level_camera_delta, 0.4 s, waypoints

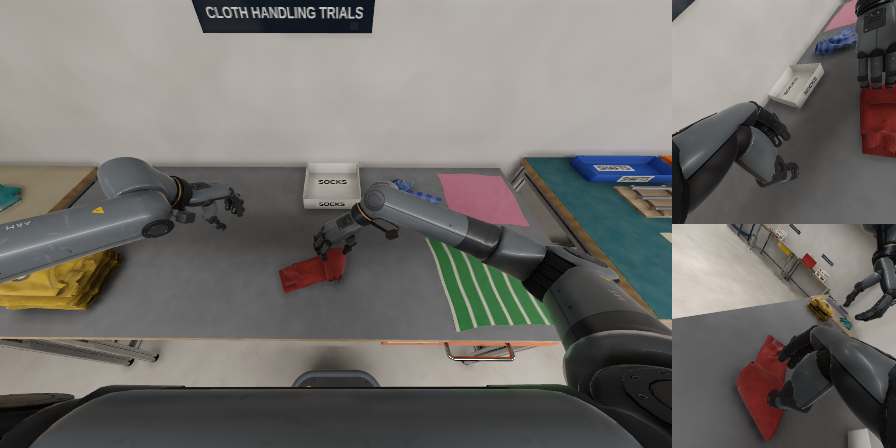R -4 566 336, -13 99 -4, -95 -14 -28, 46, tips 17 15 124, 26 78 125, 6 78 124, -15 78 121. L -275 446 368, 0 100 1, -45 1 -89, 36, tips 17 -21 123, 26 -73 125, 6 -73 125, -15 -73 121. Base. Head 0 52. Camera 1455, 0 79 62, 100 0 0

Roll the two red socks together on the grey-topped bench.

R538512498495538535501t500499500i500500499m500501500r500499500 L500500500500500500501t500500500i500500500m500500500r500500500 B500500500 E500500
